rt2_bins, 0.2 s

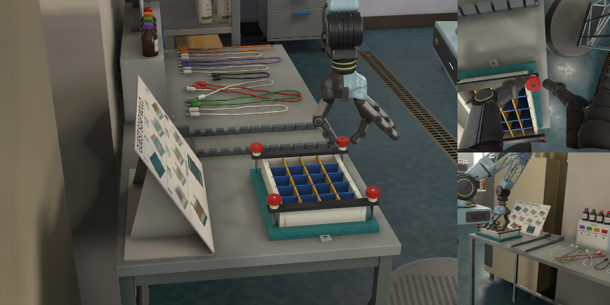R 437 217 989, -5 0 -100, -100 -2 5, 35, tips 0 -30 176, 30 124 157, 0 28 178, -30 125 157. Base. Camera 571 1829 1736, 9 -89 -44, -100 -9 -2

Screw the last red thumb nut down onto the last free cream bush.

0 128 128 128 128 128 127 203 128 130 128 128 128 128 128 125 128 128 128 128 128 128 128
